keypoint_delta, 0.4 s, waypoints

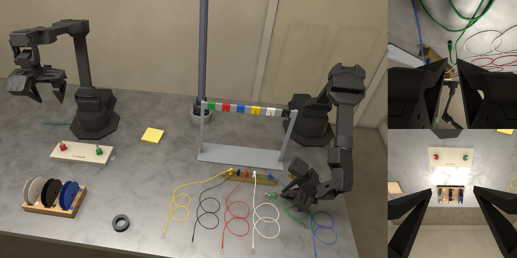R -447 566 711, 2 100 0, 100 -2 -7, 66. L 301 830 548, -56 75 36, -52 2 -85, 15. Camera 889, 0 70 72, 100 0 0

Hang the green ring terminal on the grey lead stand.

R500500500500500500500500500 L537500433514510506518510502
